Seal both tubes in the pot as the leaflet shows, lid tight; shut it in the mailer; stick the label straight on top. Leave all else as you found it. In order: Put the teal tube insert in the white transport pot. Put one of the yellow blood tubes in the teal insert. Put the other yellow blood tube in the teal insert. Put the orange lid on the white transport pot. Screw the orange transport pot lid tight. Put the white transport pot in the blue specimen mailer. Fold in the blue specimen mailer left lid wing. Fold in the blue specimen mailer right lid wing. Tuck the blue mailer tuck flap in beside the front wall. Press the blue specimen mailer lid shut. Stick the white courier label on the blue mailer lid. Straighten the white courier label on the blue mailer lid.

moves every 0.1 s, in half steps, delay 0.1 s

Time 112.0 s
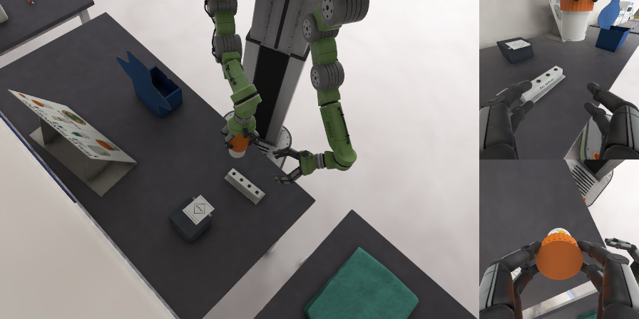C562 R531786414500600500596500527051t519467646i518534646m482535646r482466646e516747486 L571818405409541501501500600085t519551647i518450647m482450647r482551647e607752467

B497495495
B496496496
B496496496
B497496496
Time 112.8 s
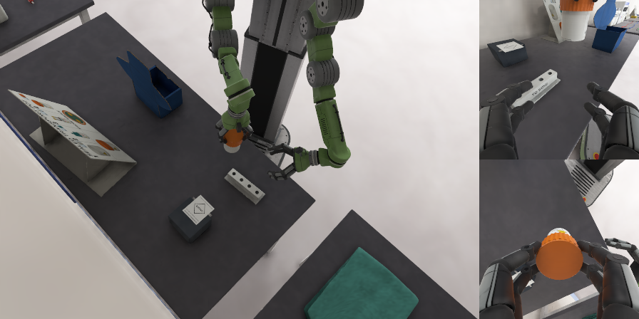C562 R525786419500600500597500524051t519467646i518534646m482535646r482466646e513747491 L566817409409541504504500600085t519551647i518450647m482450647r482551647e603752470

B497496496
B497496496
B497496497
B498497497
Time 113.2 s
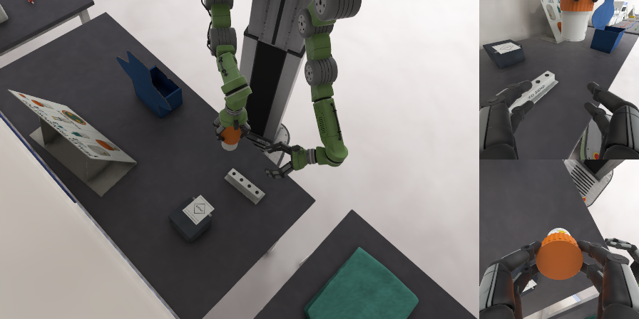C562 R523786421500600500597500523051t519467646i518534646m482535646r482466646e512747493 L563817411409541505505500600085t519551647i518450647m482450647r482551647e602752471

B498497497
B498497497
B497497497
B498498497
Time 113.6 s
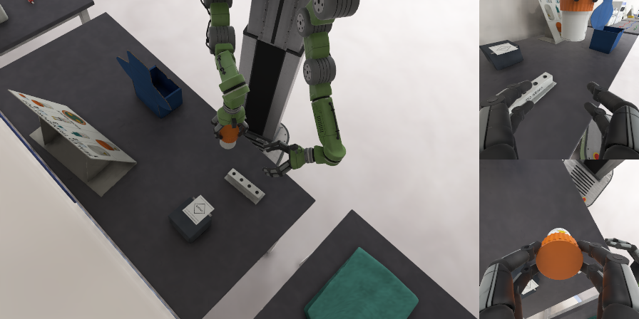C562 R522786423500600500597500523051t519467646i518534646m482535646r482466646e511747495 L562817412409541506506500600085t519551647i518450647m482450647r482551647e600752472

B498498498
B499498498
hold
B499499499
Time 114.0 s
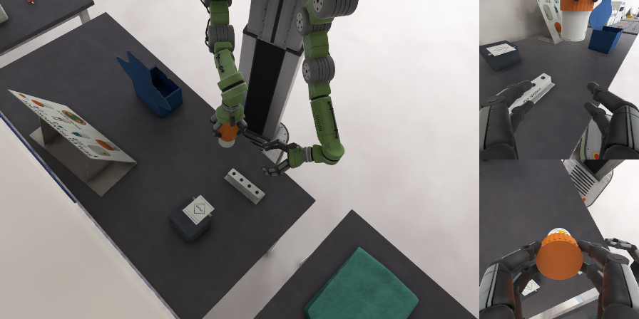C562 R520786424500600500598500522051t519467646i518534646m482535646r482466646e510747497 L560817413409541506507500600085t519551647i518450647m482450647r482551647e599752473

hold
hold
B500499499
hold
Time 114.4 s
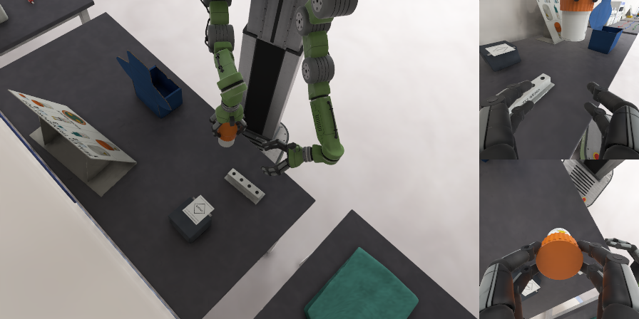C562 R520786424500600500598500522051t519467646i518534646m482535646r482466646e510747497 L560817414409541506507500600085t519551647i518450647m482450647r482551647e599752473

B499499499
hold
hold
B500499499
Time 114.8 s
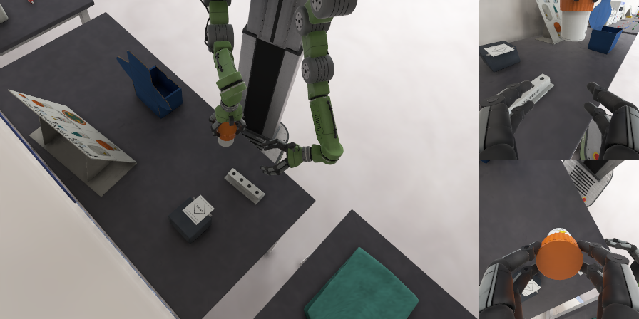C562 R520786425500600500598500522051t519467646i518534646m482535646r482466646e509747498 L560817414409541506507500600085t519551647i518450647m482450647r482551647e599752474

hold
B499499499
B498499499
B498498498
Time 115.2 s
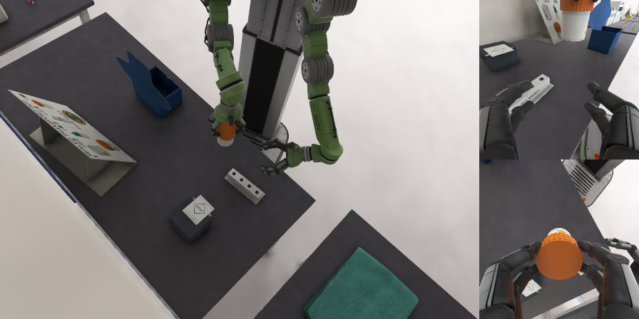C562 R519786425500600500598500521051t519467646i518534646m482535646r482466646e509747498 L559818414409541507507500600085t519551647i518450647m482450647r482551647e598752474

B499498498
B499498498
B498498498
B497497497
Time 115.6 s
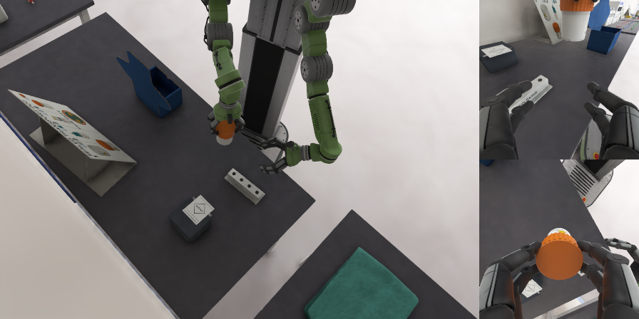C562 R518786426500600500598500521051t519467646i518534646m482535646r482466646e509747499 L558817415409541507508500600085t519551647i518450647m482450647r482551647e598752475

B497497497
B498497497
B498497497
B497496496
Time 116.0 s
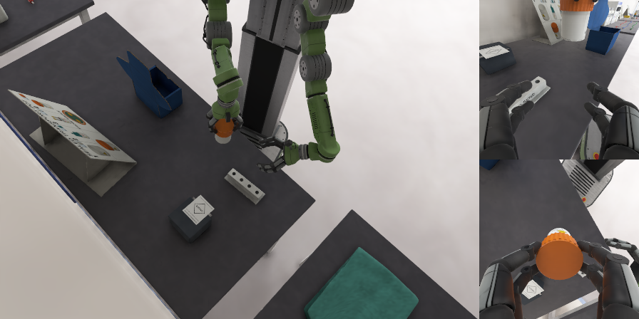C562 R517785428500600500598500520051t519467646i518534646m482535646r482466646e508747501 L557817417409541508509500600085t519551647i518450647m482450647r482551647e597752476

B497496496
B497496496
B497496496
B496496496
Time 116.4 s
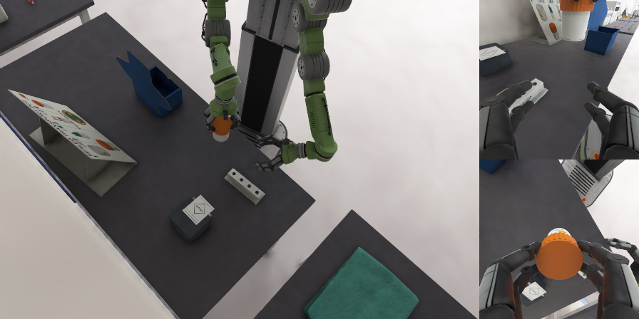C562 R515786430500600500598500519051t519467646i518534646m482535646r482466646e506747503 L554817418409541509510500600085t519551647i518450647m482450647r482551647e595752477

B496496495
B496495495
B497495495
B497495496
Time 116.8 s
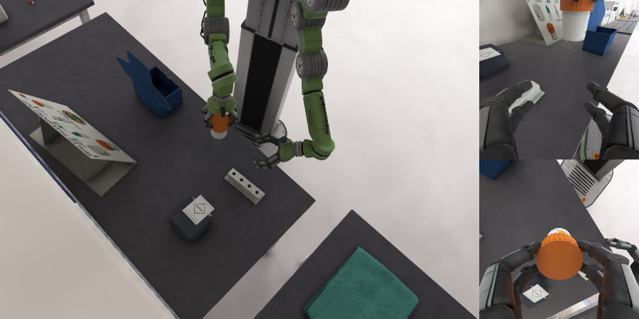C562 R513786433500600500598500518051t519467646i518534646m482535646r482466646e505747506 L552817421409541510511500599085t519551647i518450647m482450647r482551647e594752479

B497496496
B496496496
B496496495
B496495495
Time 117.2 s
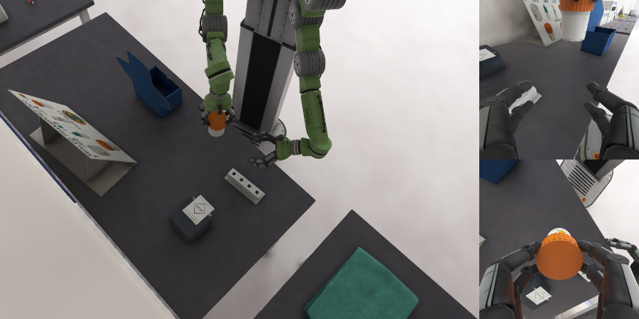C562 R510786436500600500599500516051t519467646i518534646m482535646r482466646e504747509 L549818423410541511512500599085t519551647i518450647m482450647r482551647e592752480

Rt499537484i501448474m501448474r501551476 B497495496
Ri501448474m501448474r501551476 B497496496
Ri501448474m501448474r501551476 B497496496
Ri501448474m501448474r501551476 B496496495
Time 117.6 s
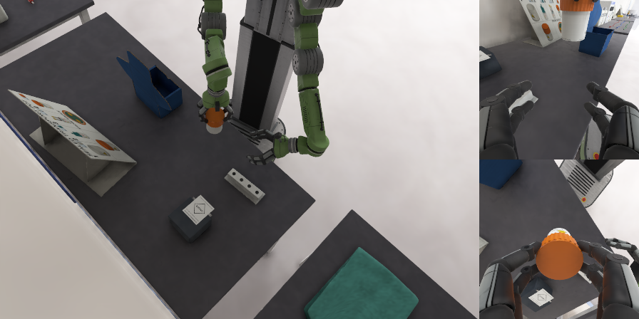C562 R508786439500600500599500515051t519467646i518535646m482535646r482466646e502747511 L547817425410541512514500599085t519551647i518450647m482450647r482551647e590752482

Ri501448474m501448474r501551476 B497496496
Ri501448474m501448474r501551476 B497496496
Ri501448474m501448474r501551476 B497496497
Ri501448474m501448474r501551476 B497497497
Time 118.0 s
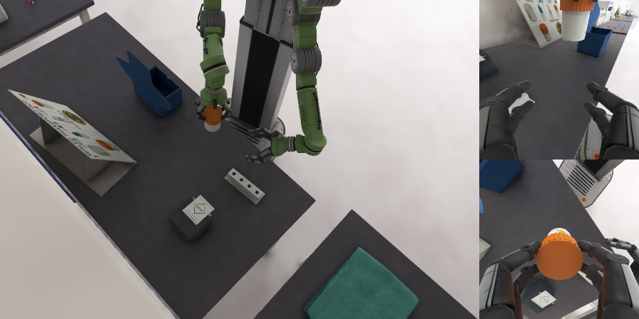C562 R506786441500600500599500514051t519467646i518535646m482535646r482466646e501747514 L545817427410541514515500599085t519551647i518450647m482450647r482551647e589752483

Ri501448474m501448474r501551476 B497497497
Ri501448474m501448474r501551476 B498497497
Ri501448474m501448474r501551476 B498497497
Ri501448474m501448474r501551476 B498498497
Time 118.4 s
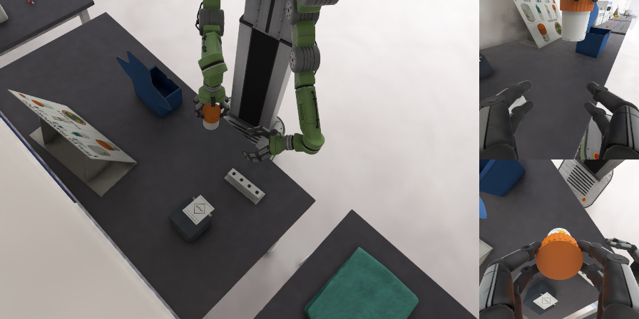C562 R504786443500600500599500513051t519467646i518535646m482535646r482466646e500747516 L543817429410541514516500599085t519551647i518450647m482450647r482551647e588752485

Ri501448474m501448474r501551476 B498498497
Ri501448474m501448474r501551476 B498498498
Ri501448474m501448474r501551476 B499498498
Ri501448474m501448474r501551476 B499498499
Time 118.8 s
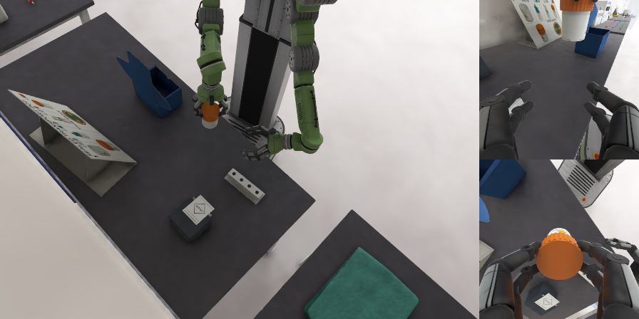C562 R503786444500600500599500512051t519467646i518535646m482535646r482466646e500747518 L542817430410541515516500599085t519551647i518450647m482450647r482551647e587752486

Ri501448474m501448474r501551476
Ri501448474m501448474r501551476 B499499499
Ri501448474m501448474r501551476
Ri501448474m501448474r501551476
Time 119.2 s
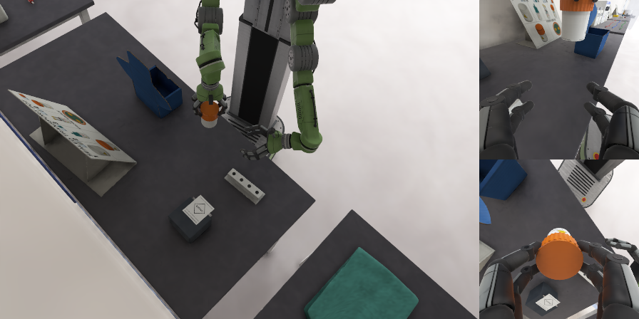C562 R503786445500600500599500512051t519467646i518535646m482535646r482466646e499747518 L541817430410541515517500599085t519551647i518450647m482450647r482551647e586752486

Ri501448474m501448474r501551476 B499499500
Ri501448474m501448474r501551476
Ri501448474m501448474r501551476 B500499499
Ri501448474m501448474r501551476
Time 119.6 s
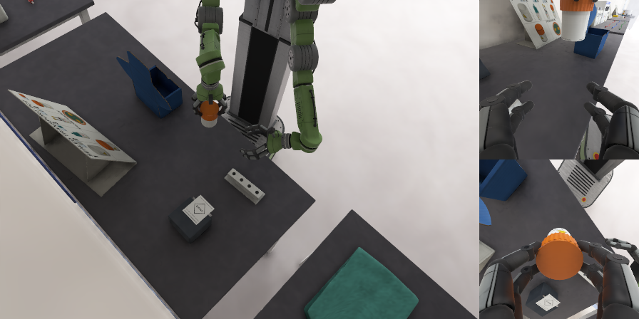C562 R503786445500600500599500512051t519467646i518535646m482535646r482466646e499747519 L541817431410541515517500599085t519551647i518450647m482450647r482551647e586752486

Ri501448474m501448474r501551476 B500500499
Ri501448474m501448474r501551476 B499499499
Ri501448474m501448474r501551476
Ri501448474m501448474r501551476 B498499499
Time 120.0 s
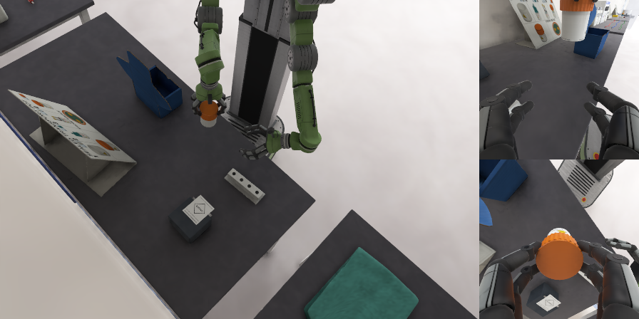C562 R502786446500600500599500512051t519467646i518535646m482535646r482466646e499747519 L541818431410541516517500599085t519551647i518450647m482450647r482551647e586752486

Ri501448474m501448474r501551476 B498498498
Ri501448474m501448474r501551476
Ri501448474m501448474r501551476 B498498498
Ri501448474m501448474r501551476 B498497497
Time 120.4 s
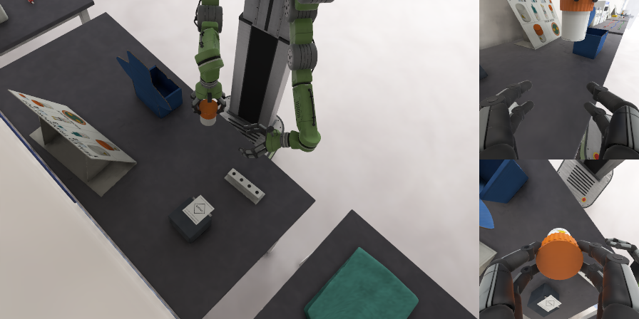C562 R502785447500600500599500511051t519467646i518535646m482535646r482466646e499747520 L540817432410541516517500598085t519551647i518450647m482450647r482551647e585752487

Ri501448474m501448474r501551476 B498497497
Ri501448474m501448474r501551476 B498497497
Ri501448474m501448474r501551476 B497497497
Ri501448474m501448474r501551476 B497496496
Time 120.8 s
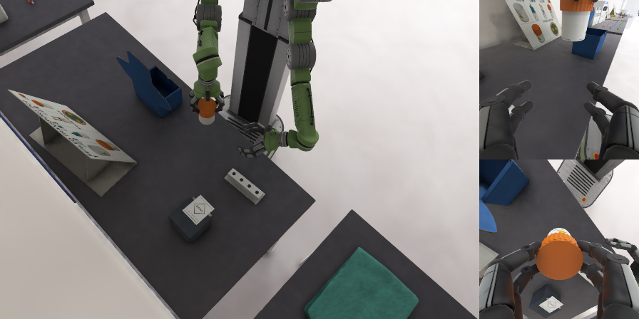C562 R500786449500600500599500510051t519467646i518535646m482535646r482466646e498747522 L538817433410541517518500598085t519551647i518450647m482450647r482551647e584752488

Ri501448474m501448474r501551476 B497496496
Ri501448474m501448474r501551476 B497496496
Ri501448474m501448474r501551476 B497496496
Ri501448474m501448474r501551476 B497496496
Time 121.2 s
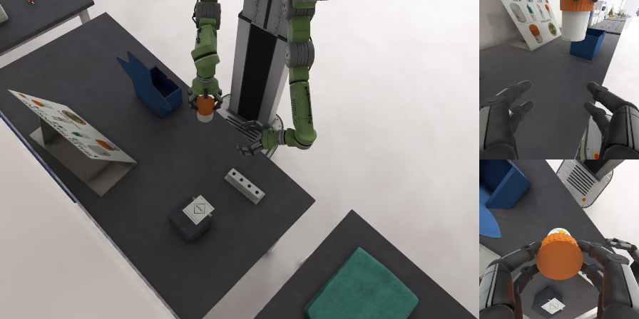C562 R498786451500600500600500509051t519467646i518535646m482535646r482466646e497747524 L536817436411541518519500598085t519551647i518450647m482450647r482551647e583752490

Ri501448474m501448474r501551476 B496496496
Ri501448474m501448474r501551476 B496496496
Ri501448474m501448474r502551476 B496496495
Ri501448474m501448474r502551476 B497495495
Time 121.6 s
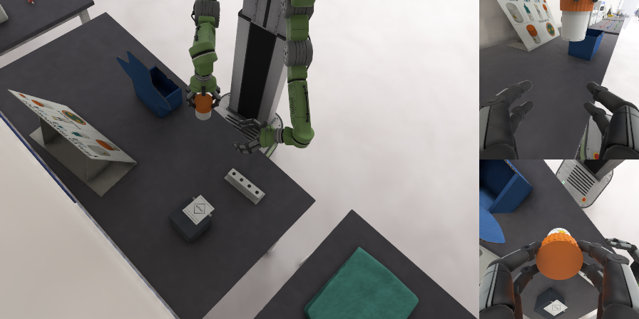C562 R496786454500600500600500508051t519467646i518535646m482535646r482466646e496747527 L534817438411541519521500598085t519551647i518450647m482450647r482551647e582752491

Ri501448474m501448474r502551476 B497495495
Ri501448474m501448474r502551476 B497495496
Ri502448474m501448474r502551476 B496496496
Ri502448474m502448474r502551476 B496496496
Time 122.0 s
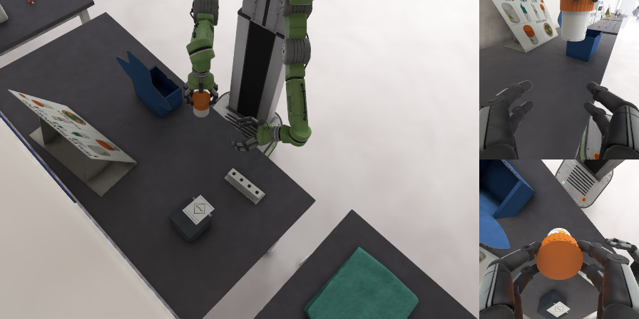C562 R494786457500600500600500507051t519467646i518535646m482535646r482466646e495747530 L532817440411541520522500598085t519551647i518450647m482450647r482551647e580752493

Ri502448474m502448474r502551476 B496496495
Ri502448474m502448474r502551476 B497495495
Ri502448474m502448474r502551476 B497495496
Ri502448474m502448474r502551476 B497496496
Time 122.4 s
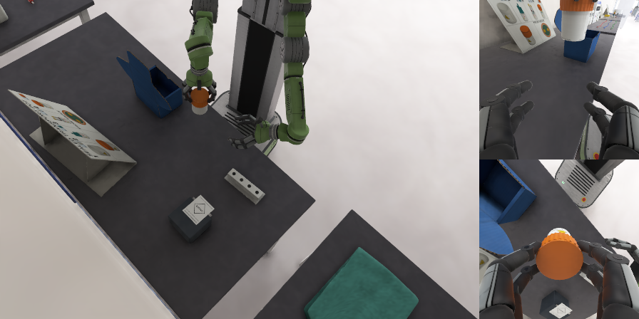C562 R492785460500600500600500505051t519467646i518535646m482535646r482466646e494747533 L530817443411541521523500597085t519551647i518450647m482450647r482551647e578752495

Ri502448474m502448474r502551476 B496496496
Ri502448474m502448474r502551476 B497496496
Ri502448474m502448474r502551476 B497496496
Ri502448474m502448474r502551476 B497497496
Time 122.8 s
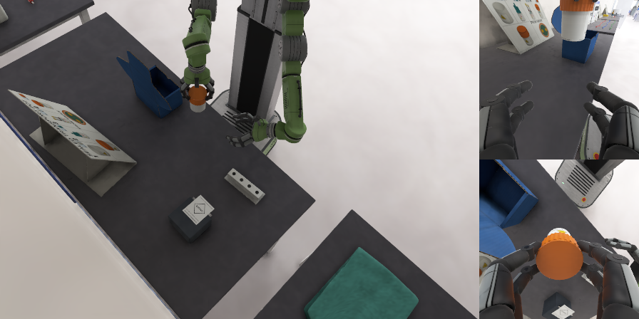C562 R490786463500600500600500504051t519467646i518535646m482535646r482466646e493747536 L528817445412541522524500597085t519551647i518450647m482450647r482551647e577752497

Ri502448474m502448474r502551476 B497497497
Ri502448474m502448474r502551476 B498497497
Ri502448474m502448474r502551476 B498497497
Ri502448474m502448474r502551476 B498497497
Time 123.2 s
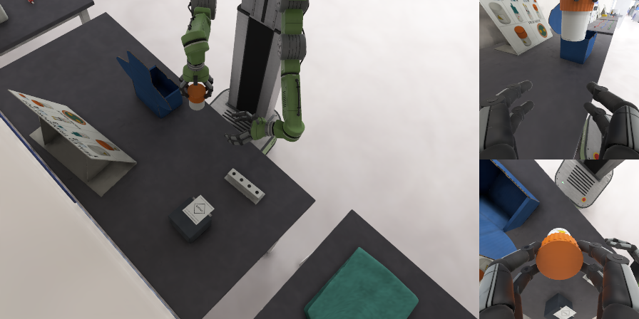C562 R489786465500600500600500503051t519467646i518535646m482535646r482466646e492747538 L526817447412541523525500597085t519551647i518450647m482450647r482551647e576752498

Ri502448474m502448474r502551476 B498498498
Ri502448474m502448474r502551476 B498498498
Ri502448474m502448474r502551476
Ri502448474m502448474r502551476 B499498498
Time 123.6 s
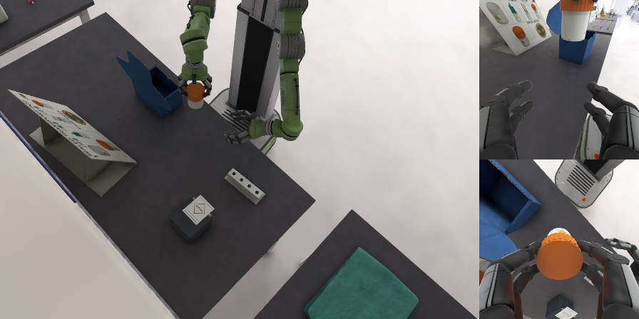C562 R488786466500600500600500503051t519467646i518535646m482535646r482466646e492747539 L525817448412541524526500597085t519551647i518450647m482450647r482551647e575752499

Ri502448474m502448474r502551476
Ri502448474m502448474r502551476
Ri502448474m502448474r502551476 B499500500
Ri502448474m502448474r502551476
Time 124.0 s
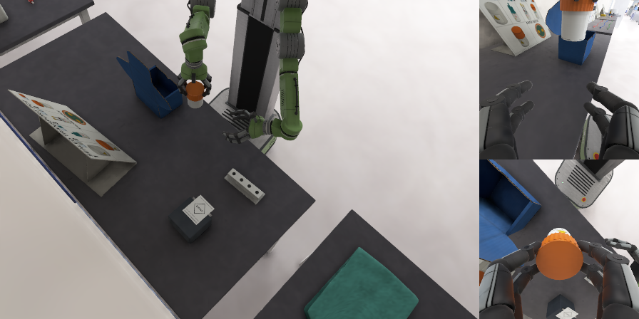C562 R488786467500600500600500502051t519467646i518535646m482535646r482466646e492747540 L525817449412541524526500597085t519551647i518450647m482450647r482551647e575752500

Ri502448474m502448474r502551476 B499499499
Ri502448474m502448474r502551476 B499498498
Ri502448474m502448474r502551476
Ri502448474m502448474r502551476 B499499499
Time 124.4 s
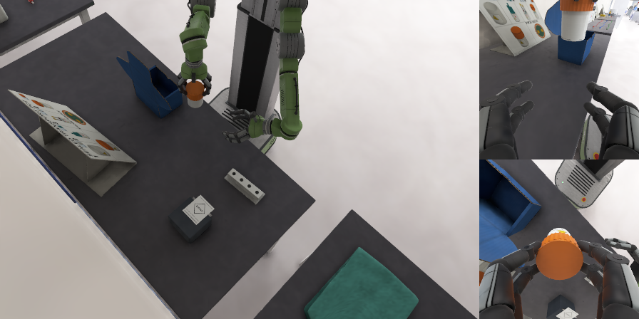C562 R488786468500600500600500502051t519467646i518535646m482535646r482466646e492747541 L525817449412541524526500596085t519551647i518450647m482450647r482551647e575752500

Ri502448474m502448474r502551476
Ri502448474m502448474r502551476 B499499499
Ri502448474m502448474r502551476
Ri502448474m502448474r502551476 B499498499
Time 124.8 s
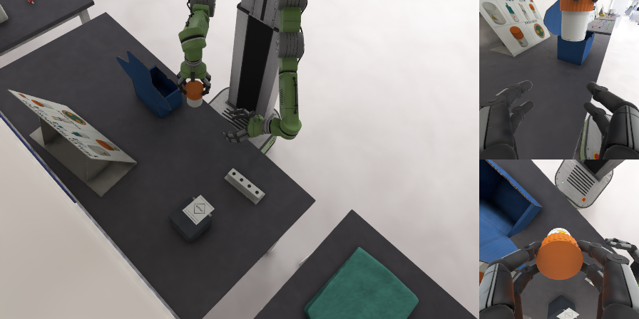C562 R487786468500600500600500502051t519467646i518535646m482535646r482466646e491747542 L524817450412541524527500596085t519551647i518450647m482450647r482551647e574752500

Ri502448474m502448474r502551476 B499498498
Ri502448474m502448474r502551476
Ri502448474m502448474r502551476 B498498498
Ri502448474m502448474r502551476 B498497498
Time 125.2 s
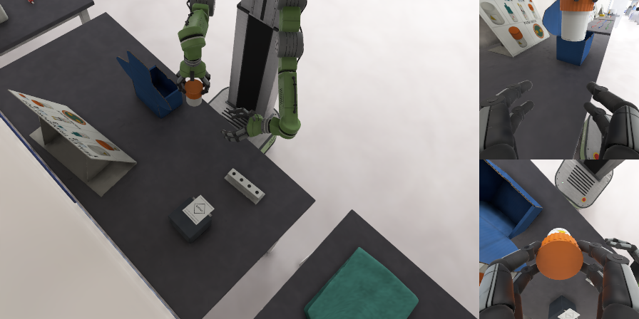C562 R486786469500600500600500501051t519467646i518535646m482535646r482466646e491747542 L523817451412541525527500596085t519551647i518450647m482450647r482551647e574752501

Ri502448474m502448474r502551476 B498497497
Ri502448474m502448474r502551476 B498498497
Ri502448474m502448474r502551476 B497497497
Ri502448474m502448474r502551476 B497497496
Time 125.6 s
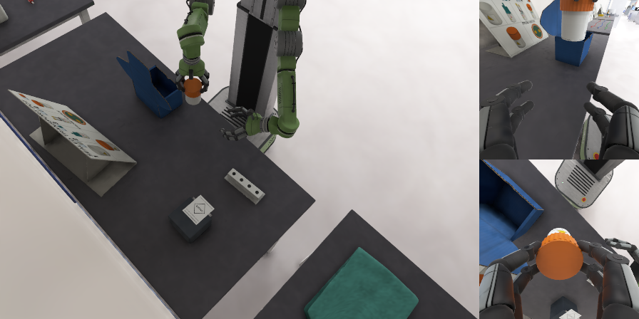C562 R485786471500600500600500500051t519467646i518535646m482535646r482466646e490747544 L522817452412541525528500596085t519551647i518450647m482450647r482551647e573752502

Ri502448474m502448474r502551476 B497496496
Ri502448474m502448474r502551476 B497496496
Ri502448474m502448474r502551476 B497496497
Ri502448474m502448474r502551476 B497496496
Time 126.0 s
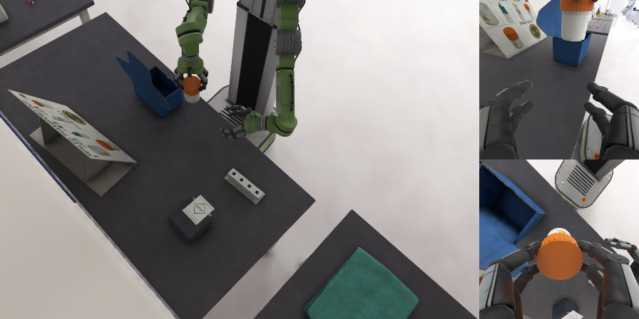C562 R484786474500600500600500499051t519467646i518535646m482535646r482466646e490747547 L520817454413541526529500596085t519551647i518450647m482450647r482551647e572752504

Ri502448474m502448474r502551476 B497496496
Ri502448474m502448474r502551476 B497496495
Ri502448474m502448474r502551476 B496496496
Ri502448474m502448474r502551476 B496495496
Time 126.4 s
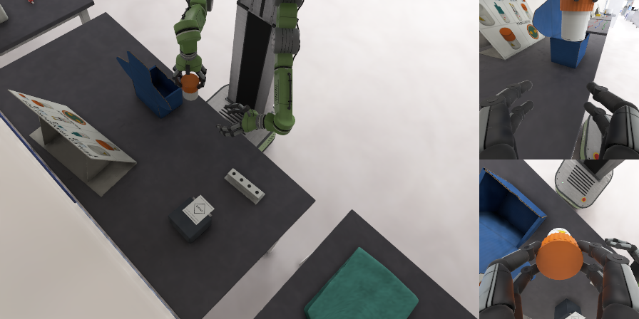C562 R482786476500600500600500498051t519467646i518535646m482535646r482466646e489747549 L519817456413541527530500595085t519551647i518450647m482450647r482551647e571752505

Ri502448474m502448474r502551476 B496495496
Ri502448474m502448474r502551476 B497496495
Ri502448474m502448474r502551476 B497496495
Ri502448474m502448474r502551476 B497495495
